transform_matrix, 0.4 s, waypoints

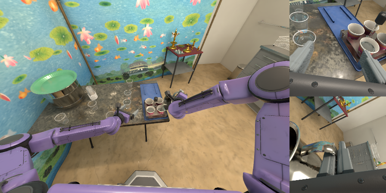R 617 -233 246, 90 -35 -24, 10 -36 93, 8. L 532 116 150, 83 -35 -43, -39 -92 0, 94. Base. Head 2 47. Camera 131 2 718, 68 2 -73, 3 -100 0
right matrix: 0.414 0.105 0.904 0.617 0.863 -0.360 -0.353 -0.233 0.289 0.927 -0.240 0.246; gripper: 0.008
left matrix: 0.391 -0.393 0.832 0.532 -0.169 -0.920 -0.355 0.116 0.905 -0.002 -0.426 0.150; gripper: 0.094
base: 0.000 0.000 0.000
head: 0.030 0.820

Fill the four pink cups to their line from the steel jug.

right matrix: 0.414 0.105 0.904 0.616 0.869 -0.342 -0.358 -0.231 0.271 0.934 -0.233 0.249; gripper: 0.000
left matrix: 0.390 -0.393 0.833 0.532 -0.169 -0.920 -0.355 0.116 0.905 -0.002 -0.425 0.151
